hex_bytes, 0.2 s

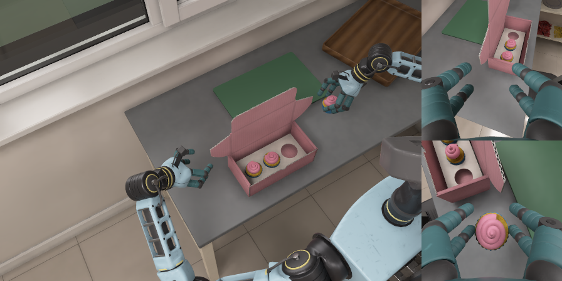R 323 1090 790, -54 84 -8, -15 -1 99, 48, tips 19 -32 131, 19 32 131, -19 33 131, -19 -33 131. L -102 1009 525, 53 63 57, 73 0 -68, 55, tips 19 36 131, 19 -36 131, -19 -36 131, -19 36 131. Base. Camera 2031, -5 86 51, 100 6 0

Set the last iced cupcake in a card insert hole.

93D6638CC8A37F57028FA800800800800800800800800800800800800800800800800800800814800800800800800800800800800800800800800800800
